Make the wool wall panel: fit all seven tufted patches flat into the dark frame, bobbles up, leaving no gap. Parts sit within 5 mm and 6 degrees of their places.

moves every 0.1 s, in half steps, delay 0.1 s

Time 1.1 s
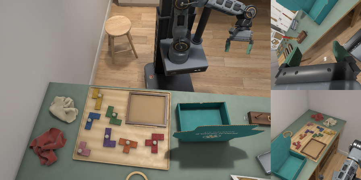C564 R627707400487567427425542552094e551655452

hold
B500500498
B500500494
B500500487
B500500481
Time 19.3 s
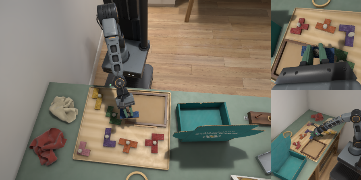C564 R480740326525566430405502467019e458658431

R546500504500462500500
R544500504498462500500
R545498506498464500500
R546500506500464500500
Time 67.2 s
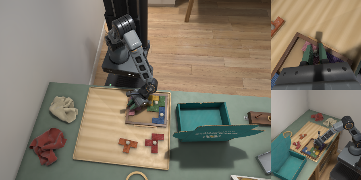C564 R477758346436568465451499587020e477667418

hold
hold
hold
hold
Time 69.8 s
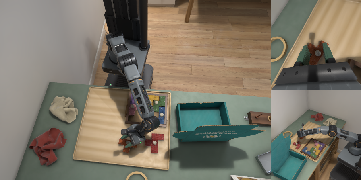C564 R471751292431565468457499590041e479701387

R500534500
R500538500
R500530500
R500520500
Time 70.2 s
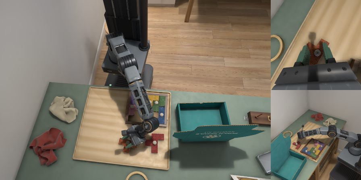C564 R471758292431565468457499590041e479704386

R500512500
hold
R500502500
R500500500500500500460
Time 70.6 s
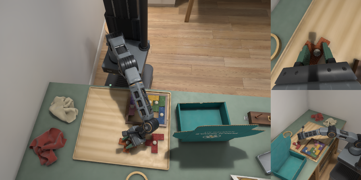C564 R471760292431565467457499590041e479705386

hold
hold
hold
hold
hold
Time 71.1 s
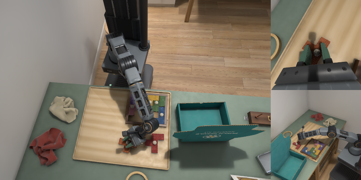C564 R471760292431565468457499590022e479705385

hold
hold
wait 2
R500466500
R500432500500498500500
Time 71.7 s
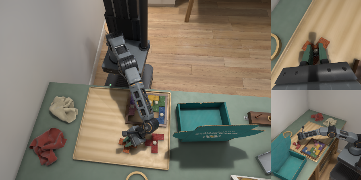C564 R471759292431565468457499590020e479704386

R501430504499488502500
R503450503499478506500
R505464503502472508500
R505476503502466508500
